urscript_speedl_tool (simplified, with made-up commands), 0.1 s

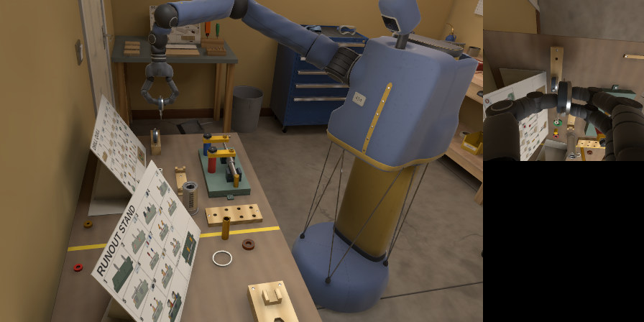R -290 641 1414, 4 98 -20, 97 1 23, 16, tips 0 -19 158, 15 19 160, -15 19 160. Base. Camera 845, 4 53 84, 100 -8 0

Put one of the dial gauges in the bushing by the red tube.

speedl(in_tool([-0.212, 0.189, -0.013, 0.00, 0.03, 0.01]), a=5)
rq_move(253)
set_thumb([0.000, 0.000, 0.000])
set_index([0.000, 0.000, 0.000])
set_middle([0.000, 0.000, 0.000])
set_base([0.000, 0.000, 0.00])
